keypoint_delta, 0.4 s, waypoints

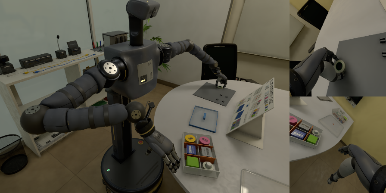R 75 530 418, 0 100 0, 90 0 -43, 96, tips 15 -12 123, 21 106 124, 4 106 125, -13 107 122, -28 104 102. L 697 683 1322, 0 100 0, -100 0 5, 29, tips 15 -16 124, 15 -76 126, 6 -44 74, -10 -40 66, -22 -39 59. Base. Camera 705, 1 52 85, 100 -2 0

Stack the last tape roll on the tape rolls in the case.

R500500500 L500490500517501499484501501t501487498i501512498m500500495r500500495l501499497 B500500500
